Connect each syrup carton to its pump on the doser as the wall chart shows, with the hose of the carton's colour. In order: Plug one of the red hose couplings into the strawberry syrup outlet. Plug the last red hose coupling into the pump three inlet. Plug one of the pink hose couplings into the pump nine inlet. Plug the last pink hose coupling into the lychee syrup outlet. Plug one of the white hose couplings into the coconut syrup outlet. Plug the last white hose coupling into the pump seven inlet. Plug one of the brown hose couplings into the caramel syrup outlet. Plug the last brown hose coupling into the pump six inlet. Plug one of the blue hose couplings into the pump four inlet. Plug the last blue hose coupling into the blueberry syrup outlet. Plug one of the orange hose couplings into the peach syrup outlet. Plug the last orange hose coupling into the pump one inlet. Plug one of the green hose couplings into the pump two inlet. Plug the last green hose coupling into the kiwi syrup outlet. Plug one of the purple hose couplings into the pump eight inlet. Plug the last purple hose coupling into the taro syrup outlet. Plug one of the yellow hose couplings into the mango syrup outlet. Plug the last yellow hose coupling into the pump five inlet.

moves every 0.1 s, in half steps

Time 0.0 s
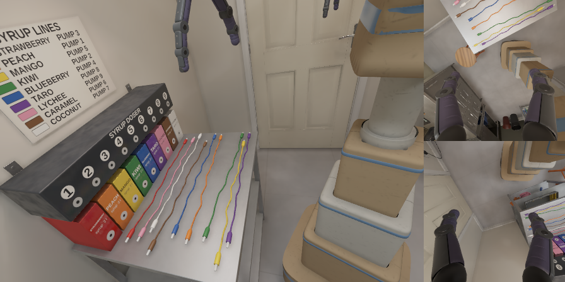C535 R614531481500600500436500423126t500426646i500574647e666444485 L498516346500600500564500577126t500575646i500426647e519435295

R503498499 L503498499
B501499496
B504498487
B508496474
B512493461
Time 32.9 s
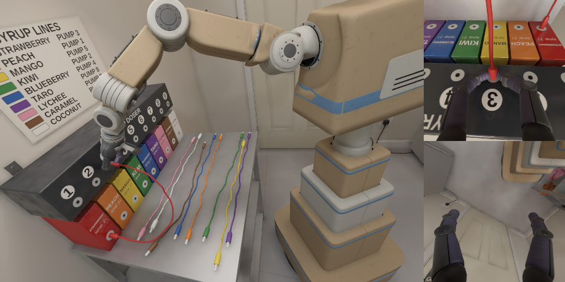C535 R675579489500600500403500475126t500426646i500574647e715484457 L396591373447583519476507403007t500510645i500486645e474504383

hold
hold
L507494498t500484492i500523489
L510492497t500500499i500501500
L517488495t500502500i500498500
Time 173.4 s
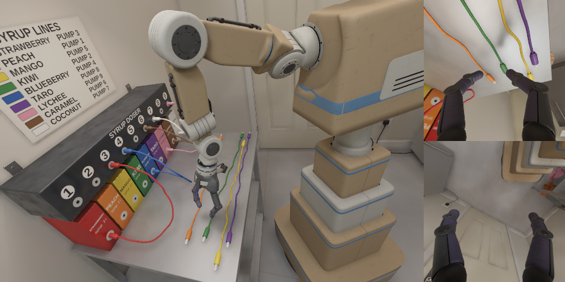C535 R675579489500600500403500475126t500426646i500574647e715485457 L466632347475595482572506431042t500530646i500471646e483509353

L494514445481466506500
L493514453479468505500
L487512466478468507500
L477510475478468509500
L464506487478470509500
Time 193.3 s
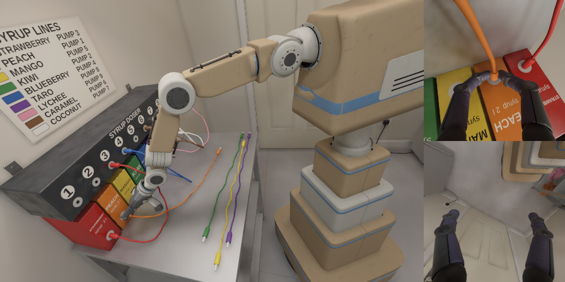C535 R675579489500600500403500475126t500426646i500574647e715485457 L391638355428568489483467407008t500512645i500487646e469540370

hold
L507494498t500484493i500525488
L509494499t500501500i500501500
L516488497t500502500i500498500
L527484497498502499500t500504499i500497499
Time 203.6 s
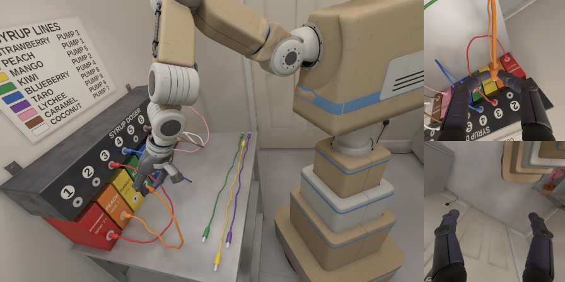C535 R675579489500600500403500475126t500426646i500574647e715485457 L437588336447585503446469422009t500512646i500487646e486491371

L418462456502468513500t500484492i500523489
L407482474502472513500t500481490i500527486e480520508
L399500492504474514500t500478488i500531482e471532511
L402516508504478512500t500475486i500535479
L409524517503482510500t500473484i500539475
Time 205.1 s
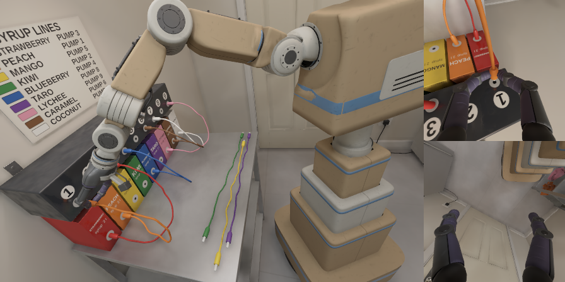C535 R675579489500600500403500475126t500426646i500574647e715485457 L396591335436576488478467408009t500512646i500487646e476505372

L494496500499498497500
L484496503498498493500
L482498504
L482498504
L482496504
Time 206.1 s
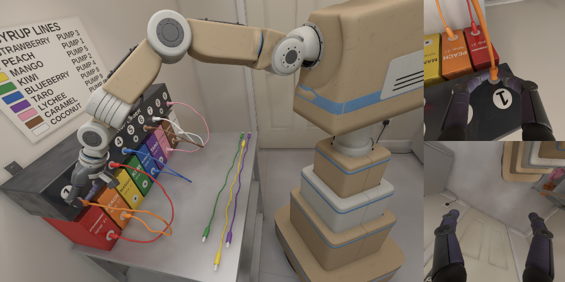C535 R675579489500600500403500475126t500426646i500574647e715485457 L388591337439578487478467408008t500512645i500487646e474510371

L491498501t500476487i500533481
L489498502t500474485i500537477
L486498504t500471482i500540473
L482498504t500470481i500541471
L476500507t500471482i500541472
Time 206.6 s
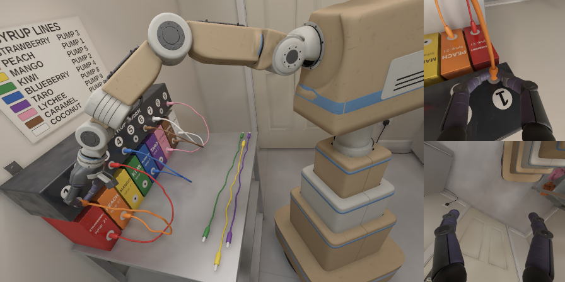C535 R676579489500600500403500475126t500426646i500574647e715485457 L387591337440579486478467408007t500511645i500487645e474512371

L472500507i500542471
L475502506
hold
L489500502
L496500501
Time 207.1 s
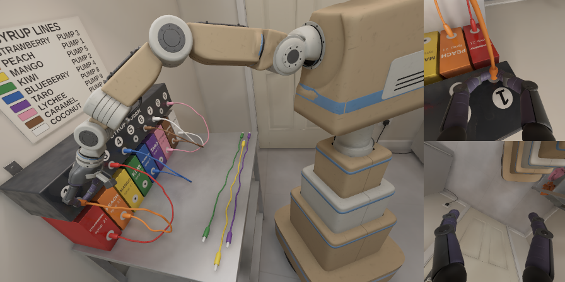C535 R676579489500600500403500475126t500426646i500574647e715485457 L386590337439578487478467408007t500511645i500487645e473513371

L503500499
L509498499
hold
L507498498
hold
hold
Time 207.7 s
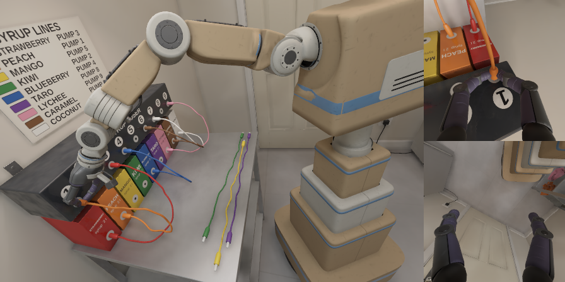C535 R675579489500600500403500475126t500426646i500574647e715485457 L387591337438578487478467408007t500511645i500488645e474510371

L507496498t500484493i500523489
L510494497t500501500i500501500
L516490497t500502500i500498500
L525486496500496500500t500503499i500496499
L536480494502492501500t500510500i500490500
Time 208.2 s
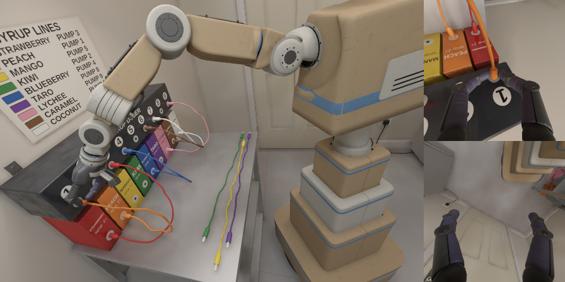C535 R675579489500600500403500475126t500426646i500574647e715485457 L390589337439578486479467408014t500515645i500485645e475508372

L550478490506488502500t500515501i500486501e514464515
L566480481508484503500
L579486475510478501500
L590492472512474502500
L595498470511470504500t500501500
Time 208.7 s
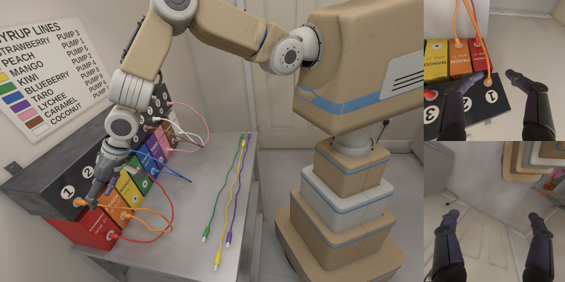C535 R675579489500600500403500475126t500426646i500574647e715485457 L409586332439577481498474403040t500529646i500472647e481496375

L595506472511468506500i500499500
L594514474511466506500e518478502
L586520477511466506500e510488501
L581524482511464506500e505494498
L574532488510464508500e499500497
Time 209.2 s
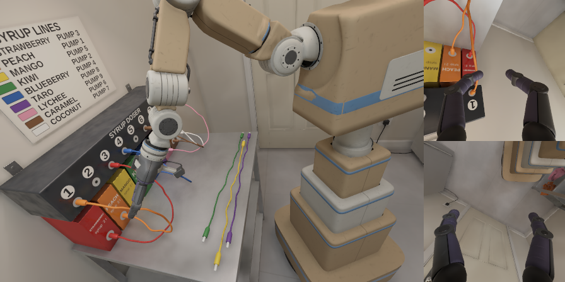C535 R675579489500600500403500475126t500426646i500574647e715485457 L430590326442576471527484405041t500529646i500471647e486490375

L568538492510464508500e492510497
L561544496510466508500e485520499
L559550502508464507500e478528501
L556558505507464505500e471538505
L552566508507464505500
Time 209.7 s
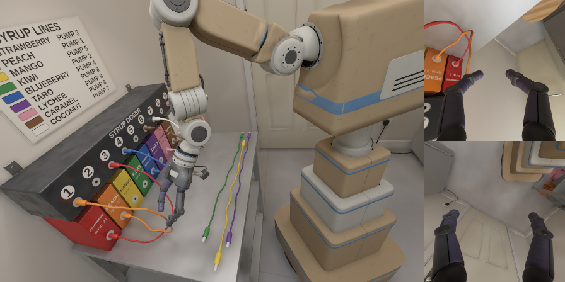C535 R675579489500600500403500475126t500426646i500574647e715485457 L448605326449575457559494420041t500529646i500471647e481496374

L549574511508464503500
L550584513508464501500
L547588517509464499500
L541586521510464497500
L534576525508464496500
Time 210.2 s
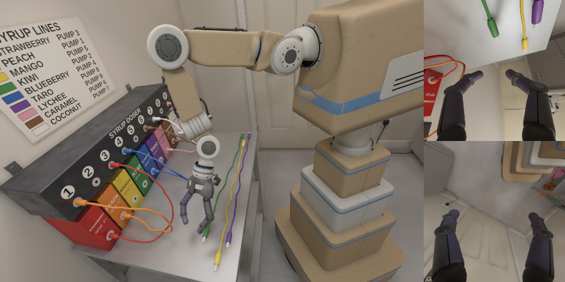C535 R675579489500600500403500475126t500426646i500574647e715485457 L460628331465579450582500443041t500529646i500471647e472515373

L529564525506466496500
L521540520503470497500
L514522515503476499500
L510512514502486501500
L508508513500494500500
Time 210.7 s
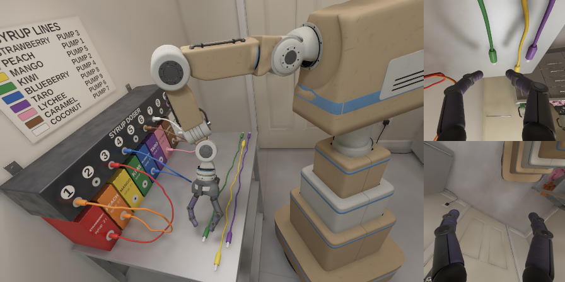C535 R675579489500600500403500475126t500426646i500574647e715485457 L464637336477581446592500461041t500529646i500471647e470525372

L506504508
L505500504500498500500
hold
hold
hold
L503510499t500495500i500505500
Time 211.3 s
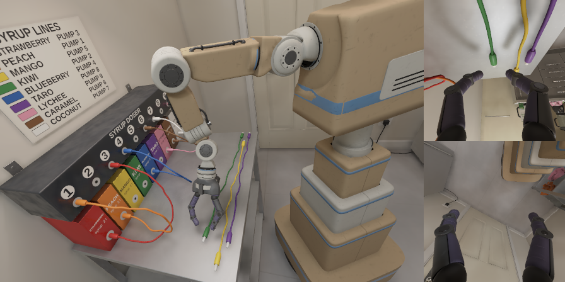C535 R675579489500600500403500475126t500426646i500574647e715485457 L464638338478581445592499462041t500529646i500471647e470526372

L502522501
L500526500t500495500i500505500
L500524500501500503500t500495500i500505500
L501520498t500495500i500505500
L503516499t500495500i500505500
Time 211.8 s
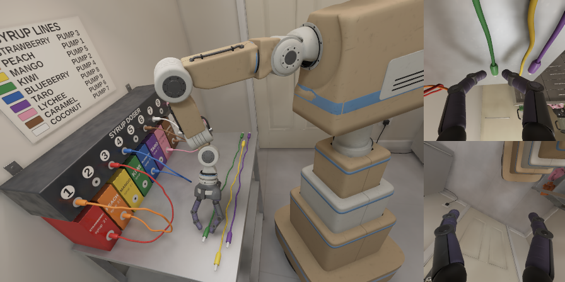C535 R675579489500600500403500475126t500426646i500574647e715485457 L464644338477581446593500462026t500521646i500478647e469533372

L503510499t500495500i500505500
L503506499t500495500i500505500
L503506499t500495500i500505500
L503506499t500495500i500505500
Lt500495500i500502500
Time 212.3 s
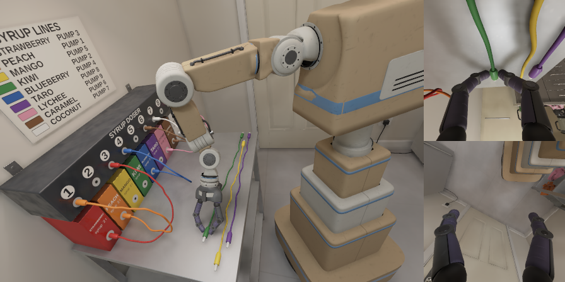C535 R675579489500600500403500475126t500426646i500574647e715485457 L464647338477581445592500462013t500514646i500484647e469536372

Lt500497499i500505498
Lt500492496i500515494
Lt500486493i500523489
Lt500485492i500523489
L500500500t500484493
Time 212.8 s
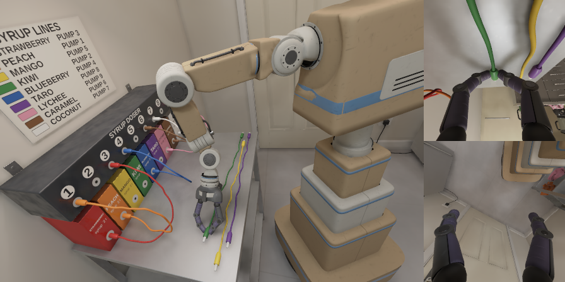C535 R675579489500600500403500475126t500426646i500574647e715485457 L465647338478581445592500462009t500513645i500487646e469536372

L500496500
L500492500
L500488500t500487495i500519492
L503484499t500492497i500512496
L503484499t500494498i500509497
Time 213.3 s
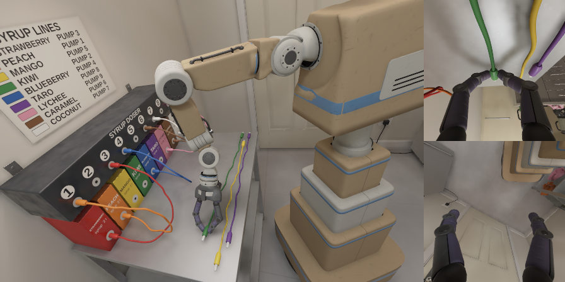C535 R675579489500600500403500475126t500426646i500574647e715485457 L464645338477581446592500462010t500513646i500486646e469534372

L503488499
Li500510496
Lt500493497
hold
L501496498t500491496i500512495
L503486497500502500500t500487494i500519491
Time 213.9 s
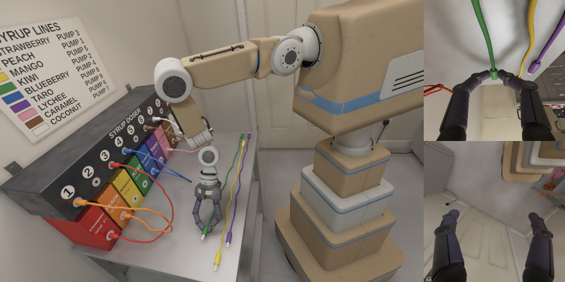C535 R675579489500600500403500475126t500426646i500574647e715485457 L464644338477581446592500462010t500513646i500486646e469532372

L503472497500506500500t500486493i500521490
L501460496500512500500t500486493i500521490
L496454494499520497500
L492452493499528497500t500486494
L488454492501534498500
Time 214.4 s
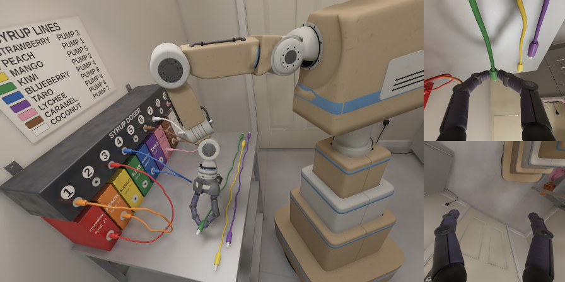C535 R675579489500600500403500475126t500426646i500574647e715485457 L463635337471581449586499449009t500512645i500486646e470523373

L486458491500538500500
L487462493500538500500
L487464495500538500500t500484493i500524489
L487462495500536500500t500485493i500522489
L486456497501534503500t500483492i500526487
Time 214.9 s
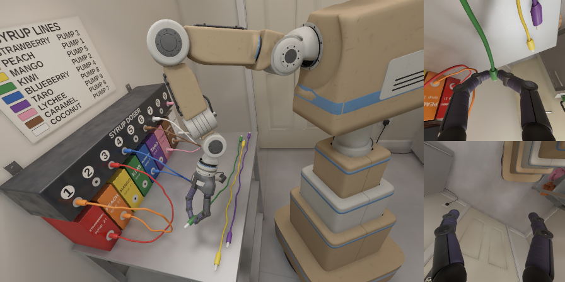C535 R675579489500600500403500475126t500426646i500574647e715485457 L459625336456581461564498423009t500512645i500486646e473512373

L484450498503534503500t500485493i500524489
L478436503503534503500t500482491i500528486
L472422507503536503500t500479489i500532482
L464410513505538504500t500476486i500536478
L452410515505540504500t500473484i500539475
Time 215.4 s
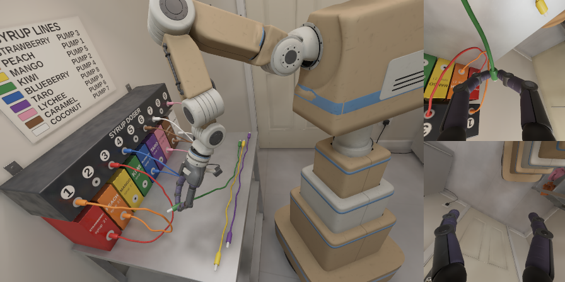C535 R675579489500600500403500475126t500426646i500574647e715485457 L451607338444580478537501407008t500512645i500487646e480499372

L438418519504540501500t500471482i500542471
L426434523502540501500
L413452524500538500500t500473484i500540474
L404466526496538499500t500479489i500533481
L402480525494538498500t500485493i500525488
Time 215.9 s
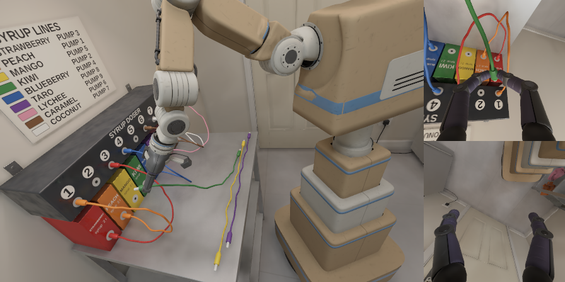C535 R675579489500600500403500475126t500426646i500574647e715485457 L430592344440580499502501400008t500511645i500487646e484492375

L407488524494536498500t500484492i500526487e478528496
L411492524494534500500t500481490i500530483e476536496
L416494521491530501500t500477488i500534480
L432496518493522502500t500475486i500537476
L446496515496514501500t500472483i500541472
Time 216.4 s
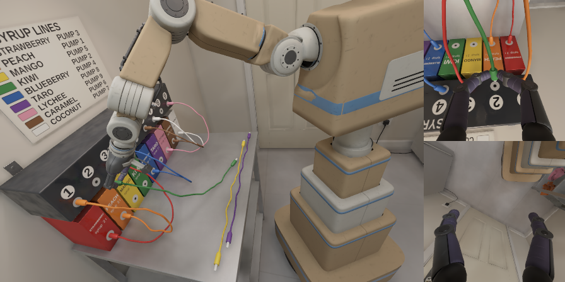C535 R675579489500600500403500475126t500426646i500574647e715485456 L407590351443581511474495404008t500511645i500487646e479500373

L465498509t500471482i500542470
L479498505499502502500t500476486i500536477
L491496501t500482491i500529484
L498496499t500488495i500521490
hold
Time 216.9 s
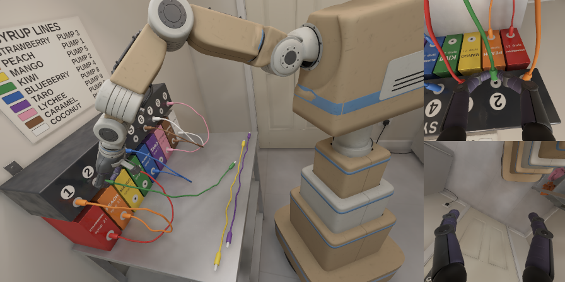C535 R675579489500600500403500475126t500426646i500574647e715485456 L401591352443581512471493405008t500512645i500487646e478503373

Lt500487494
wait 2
L503496499
L501496498
L494494500499502496500
L487494502497502490500
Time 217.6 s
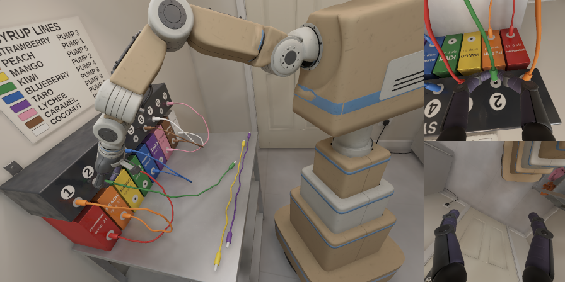C535 R675579489500600500403500475126t500426646i500574647e715485456 L401591352443582512471494405009t500512645i500487646e477504372

L482494504
L482496504
L482496504
L484496503
L486496504
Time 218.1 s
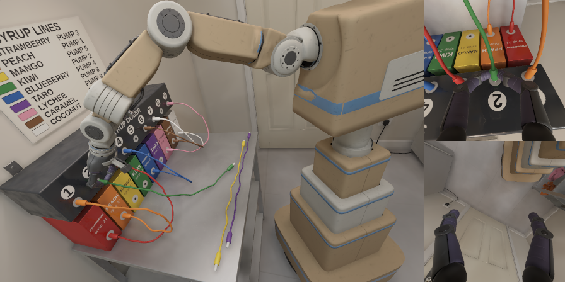C535 R675579489500600500403500475126t500426646i500574647e715485456 L395590354447584511470494405009t500512645i500487646e476507371

L486496504
L486496504t500483492i500526487
L489498502t500480490i500530484
L490498503t500477488i500534480
L489498502t500475485i500537476
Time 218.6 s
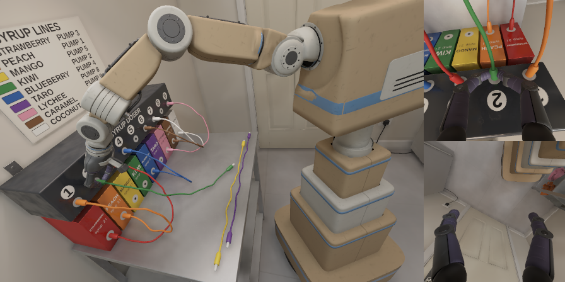C535 R676579489500600500403500475126t500426646i500574647e715485457 L393590354447584511470494405008t500512645i500487646e475509371

L486498504t500472483i500541472
L481498506t500471482i500542470
L476498507t500472483
L474500508i500542471
L478500507
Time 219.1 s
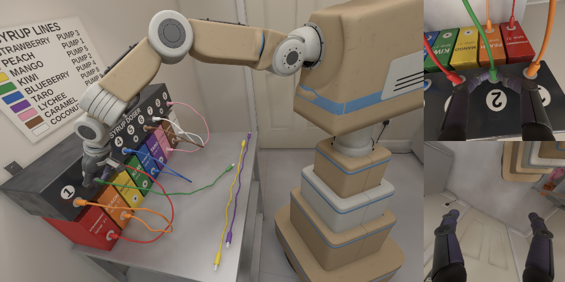C535 R676579489500600500403500475126t500426646i500574647e715485457 L391590354448585511470494405007t500510644i500487646e474511370

hold
L486500504
L495498502
L502498501
L507496498
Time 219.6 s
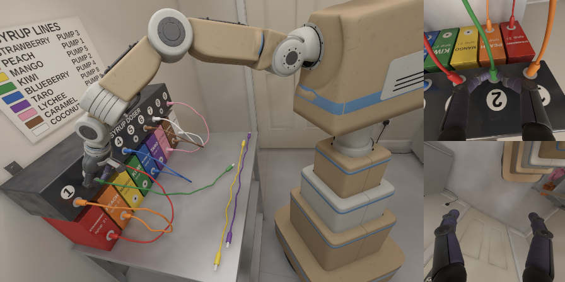C535 R675579489500600500403500475126t500426646i500574647e715485456 L392590355447584511470493405007t500511644i500487646e475509371

L507496498
Lt500474484i500539474
Lt500479489i500532481
Lt500485493i500525488
Lt500489495i500518492
Lt500496498i500506498
L507494498t500500499i500499500
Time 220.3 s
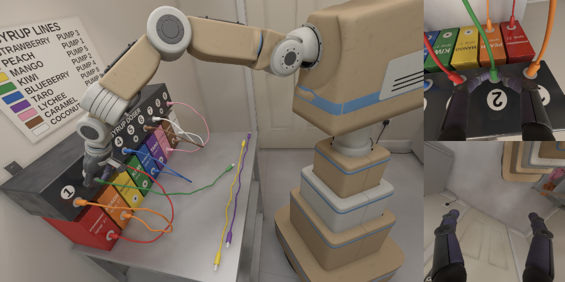C535 R675579489500600500403500475126t500426646i500574647e715485456 L392590355446584511470493405009t500512645i500486646e475508371

L512486496t500502500i500497500
L517478495501502498500t500504500i500496500
L522464493499506497500t500516501i500485500
L531454490499512497500t500514501i500487500e513474500
L545444486497520497500t500510500
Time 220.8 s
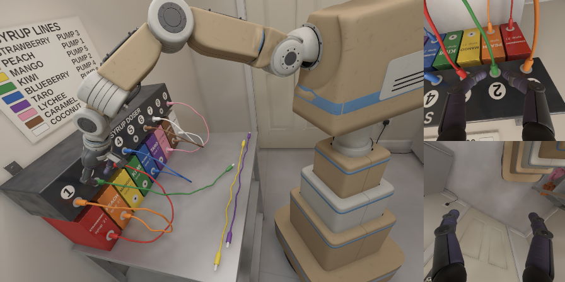C535 R675579489500600500403500475126t500426646i500574647e715485456 L396585354448584512467493406029t500523646i500477647e478503371

L561440483494526494500
L578454483494532492500
L591478488494536492500t500501500
L597506496496538494500
L599526501496536494500
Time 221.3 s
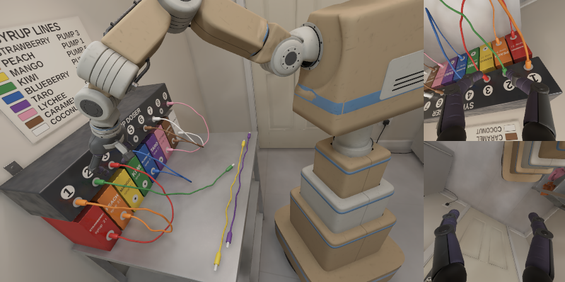C535 R675579489500600500403500475126t500426646i500574647e715485457 L417576351457588522440491420042t500529646i500471646e484494371

L599540509498536495500e496502511
L596548517500534494500e489512513
L589552525502534494500
L587554531501536496500e492510499
L582554539503536497500e495508496
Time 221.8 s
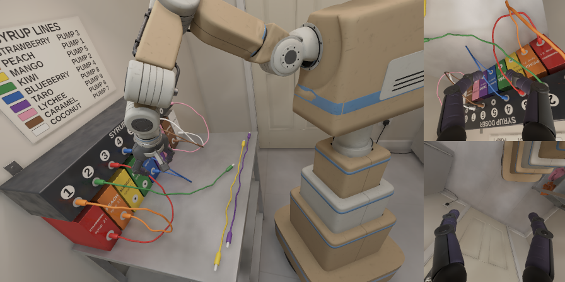C535 R675579489500600500403500475126t500426646i500574647e715485457 L441590357469589533418492443042t500529646i500471646e482495373

L576554550504536495500e489514500
L567550556506538496500e483522507
L562548560506538496500
L557546562506536494500
L555544562506538494500
